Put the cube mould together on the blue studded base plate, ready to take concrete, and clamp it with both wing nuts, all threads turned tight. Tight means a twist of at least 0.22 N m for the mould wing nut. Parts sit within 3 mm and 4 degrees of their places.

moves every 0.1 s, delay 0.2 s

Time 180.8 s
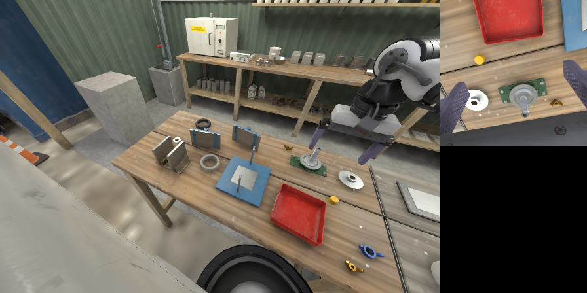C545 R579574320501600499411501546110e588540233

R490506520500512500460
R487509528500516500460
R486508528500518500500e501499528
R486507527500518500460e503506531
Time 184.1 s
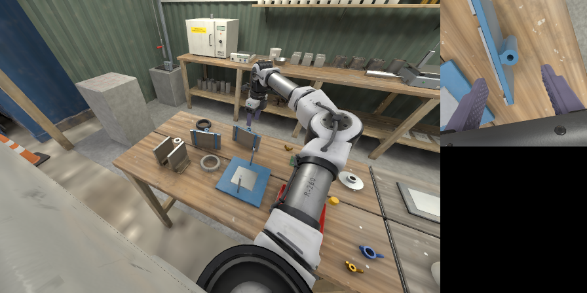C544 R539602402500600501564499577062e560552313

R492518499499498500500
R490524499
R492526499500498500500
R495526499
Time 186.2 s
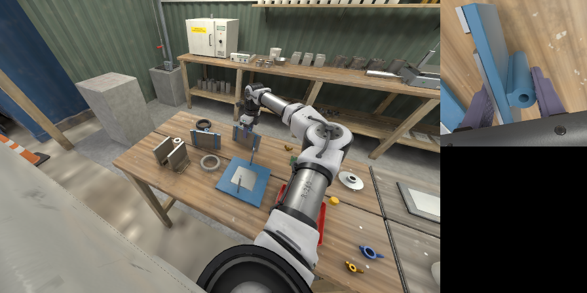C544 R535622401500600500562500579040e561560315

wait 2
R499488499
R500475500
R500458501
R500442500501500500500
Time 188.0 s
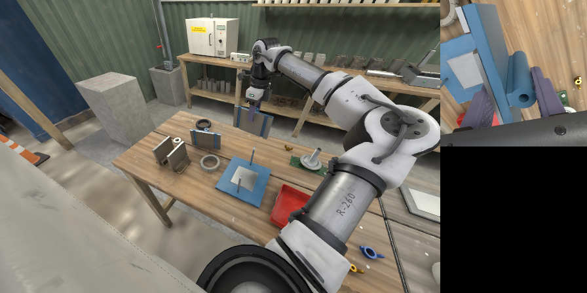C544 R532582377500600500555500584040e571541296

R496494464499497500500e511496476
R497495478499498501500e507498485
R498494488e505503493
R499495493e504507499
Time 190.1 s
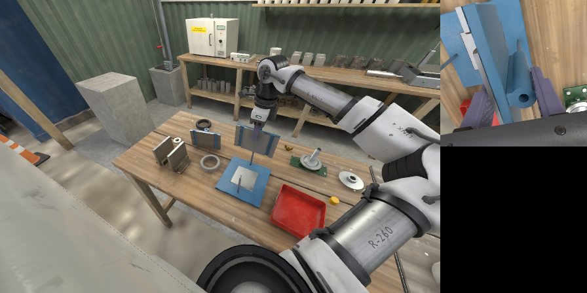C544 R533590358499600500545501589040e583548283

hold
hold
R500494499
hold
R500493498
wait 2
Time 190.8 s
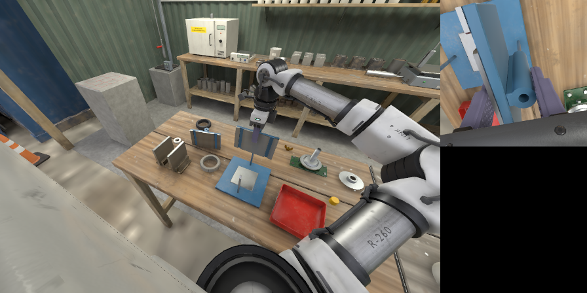C544 R533591358499600500545501589040e583548283

hold
R499505498
R499517498
R499527498
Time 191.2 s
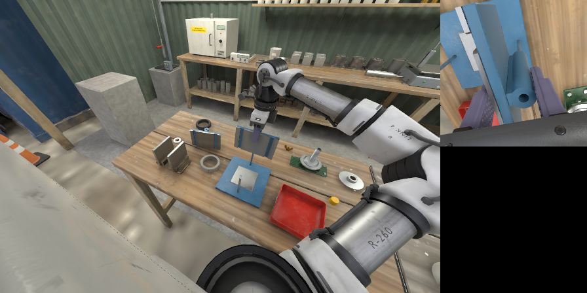C544 R533591358499600500545500589040e583548283

R499529499
R499529498
R499528498
R499524498
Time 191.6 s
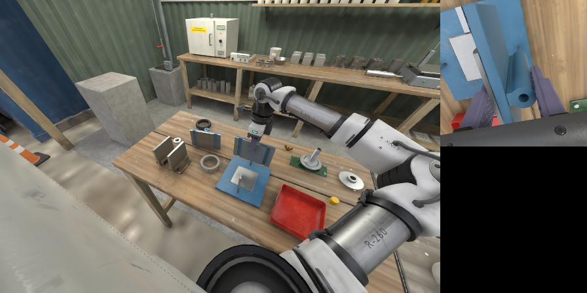C544 R534607358500600500545500589040e585555283

R499518498
R499511498
R498505498
R499499498
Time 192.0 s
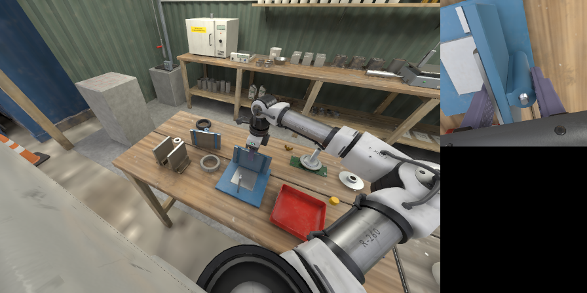C544 R534618358500600500545500589040e586560284

R499497498498500501500
hold
hold
R499502498499500501521
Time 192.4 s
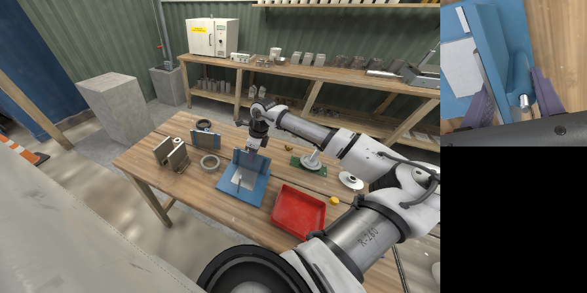C544 R534619358500600500545500589040e586561284

hold
R499502498
hold
hold
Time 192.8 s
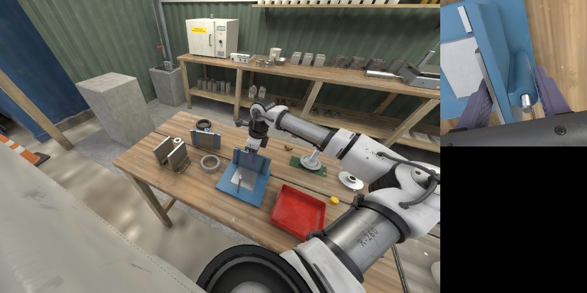C544 R533619358500600500545500589060e586561284

hold
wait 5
R500500501
hold
hold
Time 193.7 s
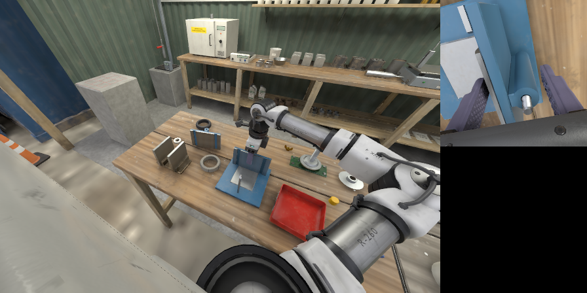C544 R533619358499600499545501589061e586561284

hold
R500488500
R500474500
R500463500
R500459501500502500503
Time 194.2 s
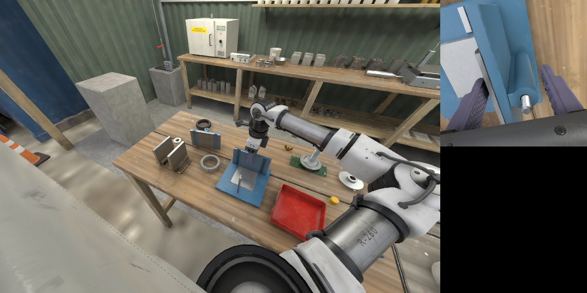C544 R533618358499600499545501589061e586561284

R496465504500508500500
R491474507500514500500
R489484508499517499500
R489491509500518499500
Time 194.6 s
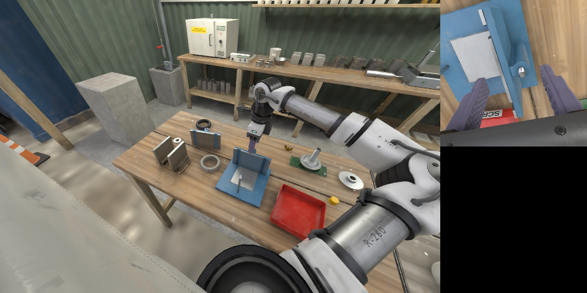C544 R532601359499600500552501585061e583551285

R488496509500519500500
R488499510500519500500
R489501510500519500500
R488502509500519500500
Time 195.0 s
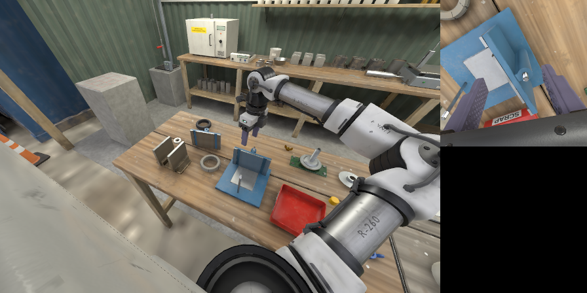C544 R527597363500600500571500571064e580548289

R488502509500519500500e492499511
R488502509500519500500e494509514
R488502509500519500500e494508513
R488502510500519500500e492501511
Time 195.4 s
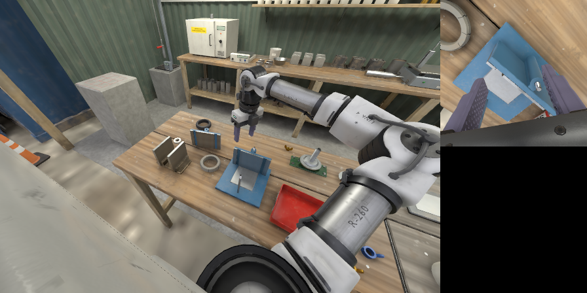C544 R522598367500600500589500545064e575547295

R488501509500519500500
R488501509500519500500
R489502509500519500500
R489502509500519500500
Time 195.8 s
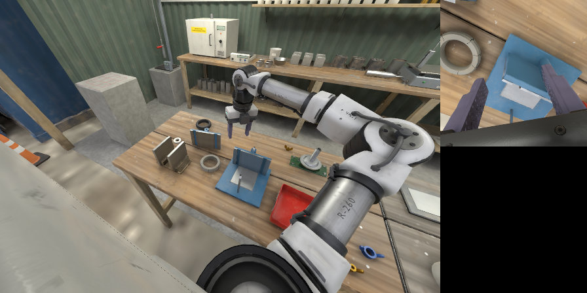C544 R517598371499600500598501521064e572547299

R488502509500519500500e490501512
R488502509500519500500e492510514
R488502510500518500500e492510513
R488502510500519499500e490503511
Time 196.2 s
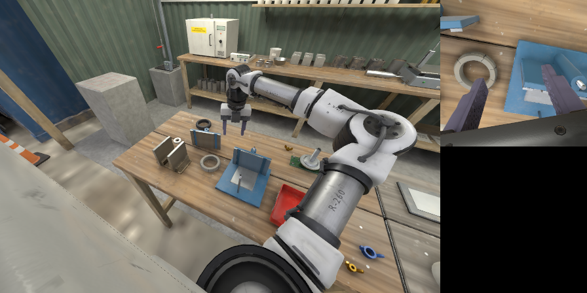C544 R511599375500600500599500489064e567547305

R488501509500519499500
R488501509500519500500
R488502509500519500500
R488502509500519500500
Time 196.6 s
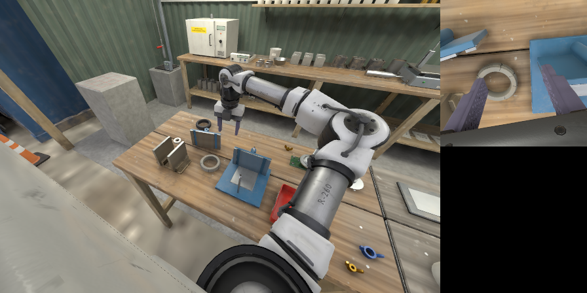C544 R506600379500600500592500461064e563548309

R488502509500518500500
R489502509500519500500
R488502509500519500500
R488502510500519500500
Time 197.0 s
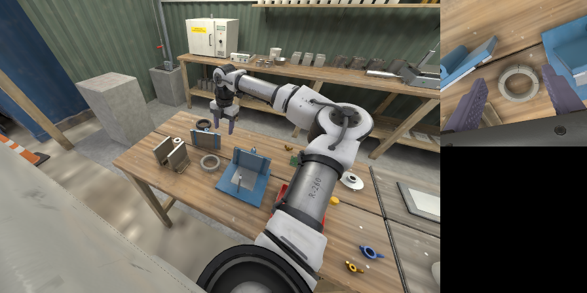C544 R501601383500600500578500437064e557547313

R488501509500519500500
R488502509500519499500
R488502509500519499500
R488502509500518500500
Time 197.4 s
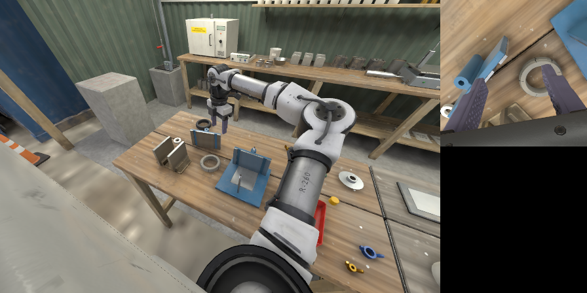C544 R496601387500600500556500417064e552546317

R489502509501518500500
R489502510501519500500
R488502509500519500500
R488501509500519500500
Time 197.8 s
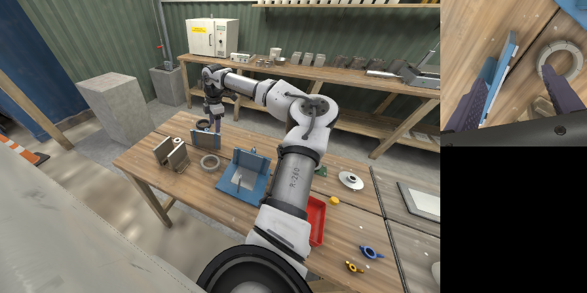C544 R491602391501600500531500405064e546546320

R488502509500519500500
R488502509500519500500
R488502509500519500500
R489502509500518500500
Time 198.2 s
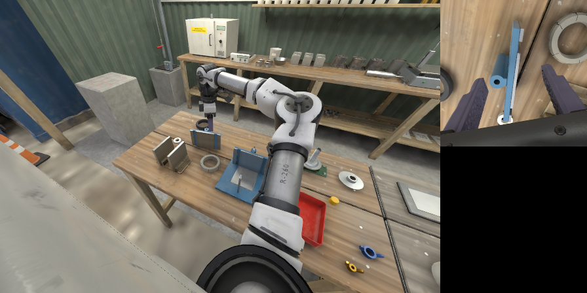C544 R486603395500600500506500400064e541546322

R490505508500515500500
R493508506500511500500
R497506503500506500500
hold
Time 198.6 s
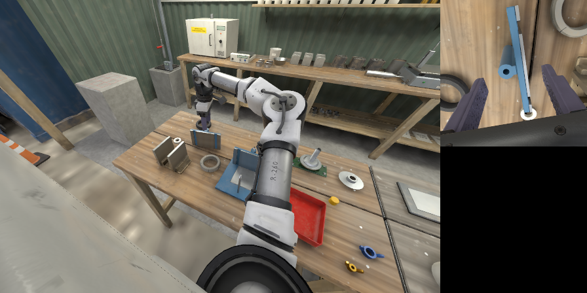C544 R481604399500600500478500402064e534547326

R500500500
hold
R500502500
R500508499500499500500
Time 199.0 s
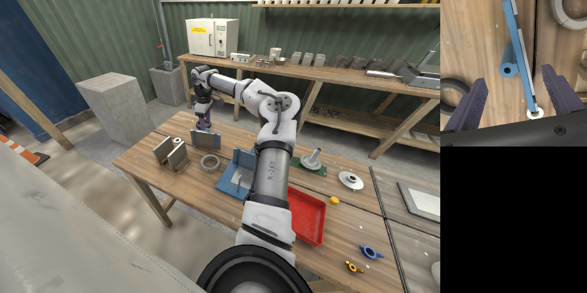C544 R481605399500600500475500403064e534547326

R499516499
R499520500500499500500
R500521500
R500521500
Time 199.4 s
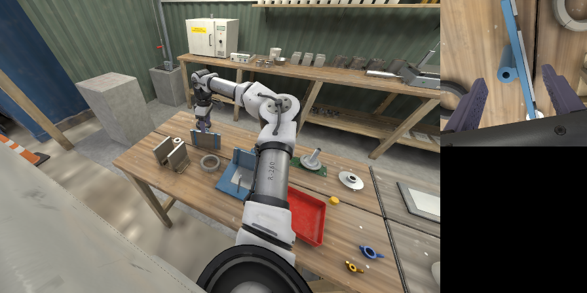C544 R480610399500600500476500403064e534549326

R500520500
R500518499
R500515499
R500508500
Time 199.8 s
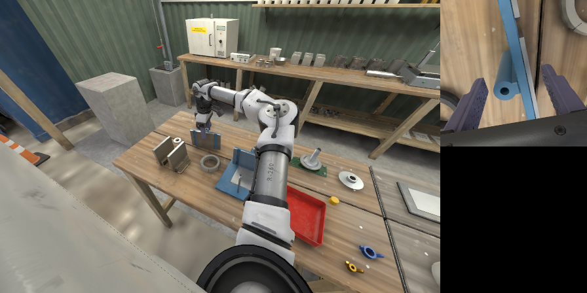C544 R480620399500600500476500403064e535553327

hold
R500500500
R500500500500500500460
R500500500500500500460
R500500500500500500460
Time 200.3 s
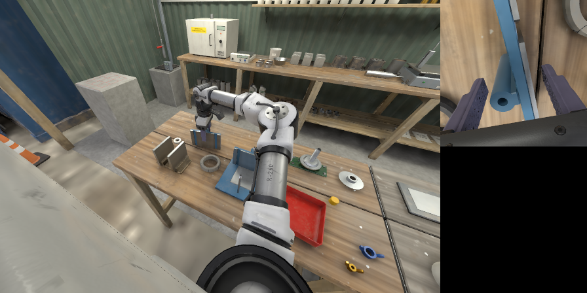C544 R481622399500600500476500403064e535554328

hold
R500500500500500500460
R500500499500500500460
hold
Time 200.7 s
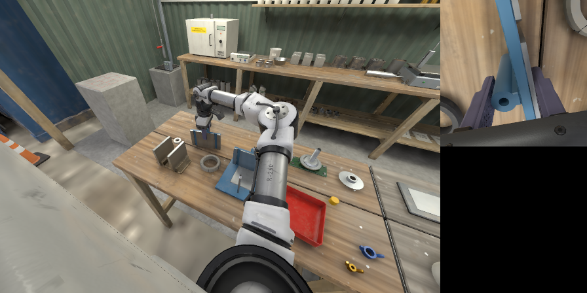C544 R481622399500600500476500403040e535554327

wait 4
R500487500
R500474500
R500456501
R499440499
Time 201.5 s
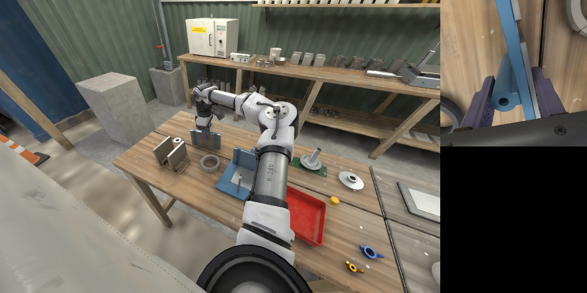C544 R481622399501600500476500403040e536554327

R500439500
R500445500500499501500
R502450498500497500500
R503452495500494500500
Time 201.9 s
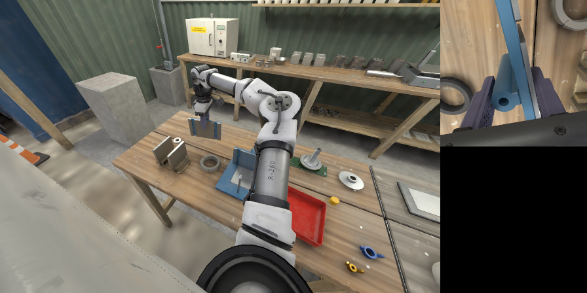C544 R481602399500600500476500403040e533546325

R505462490500489500500e507496494
R508474486500484501500
R510485484500481501500
R510489484500481500500
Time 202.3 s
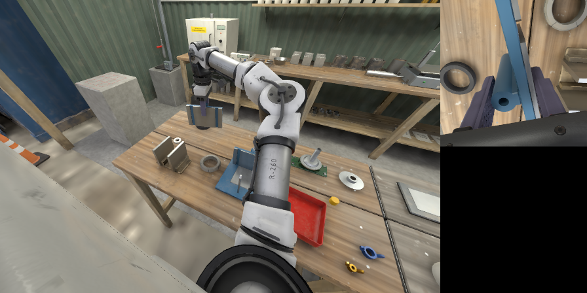C544 R482584396500600500489500401040e535541322

R509491483500481500500
R509493483499481500500
R509494483499481500500
R509494484500481500500
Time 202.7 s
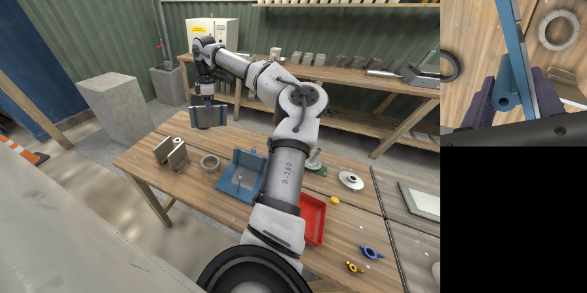C544 R486582391500600501515501401040e541540319

R509493484500481500500
R510493483499481500500
R509493483499481500500
R509493484500481500500
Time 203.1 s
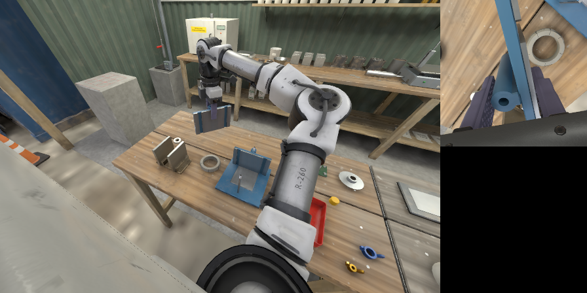C544 R490582383500600501546501411040e550540314

R509494484500481500500
R510494484500482500500
R509494483500482500500
R509493483500481500500
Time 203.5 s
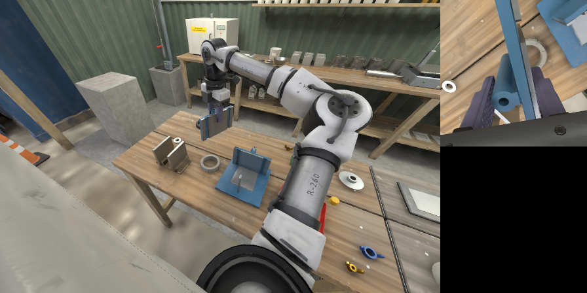C544 R494582377499600500567501426040e555541311

R509493484499481500500
R509493484499481500500
R509494484500481500500
R509494484500481500500
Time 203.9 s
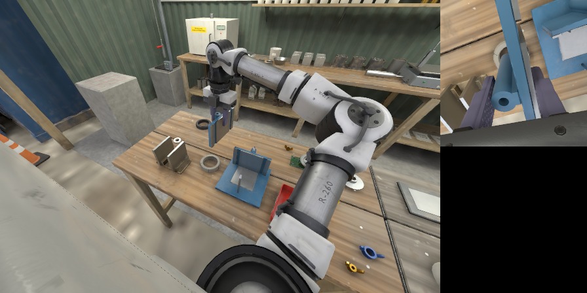C544 R499582370499600500587501451040e563543306

R510493484500481500500
R509493484500481499500e512501488
R509494483500482499500e511500488
R509494483500482500500e511503489
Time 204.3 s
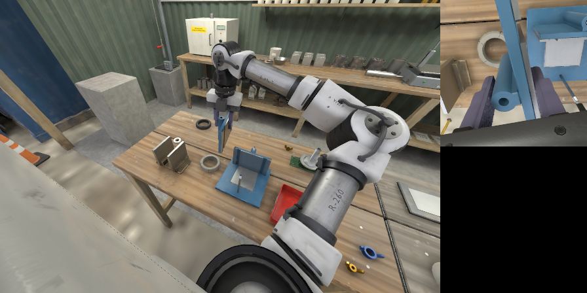C544 R502582364498600500597501475040e567545303

R510493484500481500500e511505490
R510493485500481499500e511505490
R509494484500481499500e510504490
R508494484500481500500e510505490
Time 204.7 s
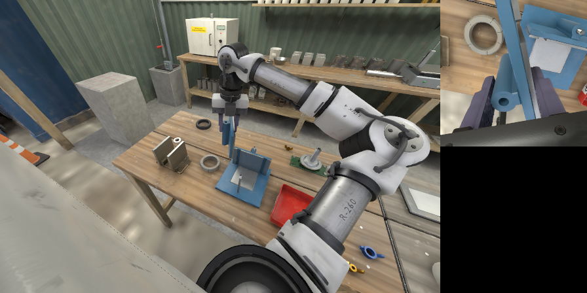C544 R506582358498600499600502503040e572547299

R509494484501481500500e510501487
R509494484501481499500e510499486
R510494484500481499500e509497485
R509493484500481500500e508490481
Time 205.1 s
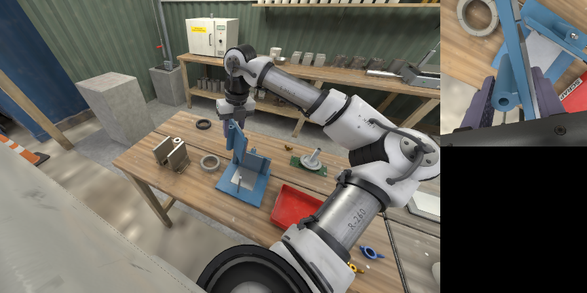C544 R511583350499600500594501535040e578550293

R509493484500482500500e508493482
R509493484501482499500e509501486
R510494485501481499500e509502486
R509494485500481499500e508493481
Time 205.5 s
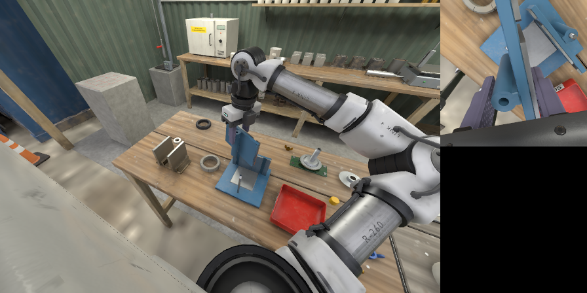C544 R514582344498600499582502557040e581549287

R509494484500481499500e507494482
R508493484501482500500e508501484
R507494487501485500500e506498485
R506494491500489500500e503490484
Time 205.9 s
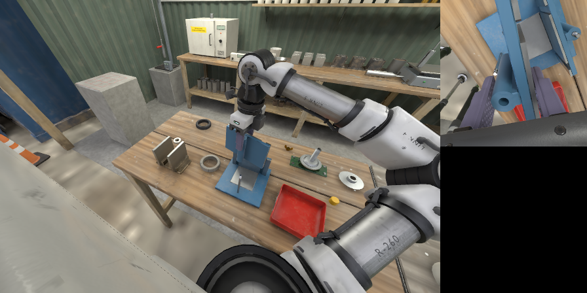C544 R519582337500600499559501581040e585550279

R504494494500493499500e502490488
R502494496501496499500e501495494
R501493498501498499500e502499497
R500494499501499500500e500499499
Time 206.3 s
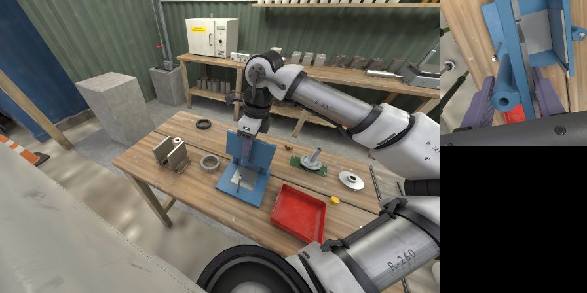C544 R521582334499600499546501589040e586548275

R500494499e500498498
Re500498499
hold
hold
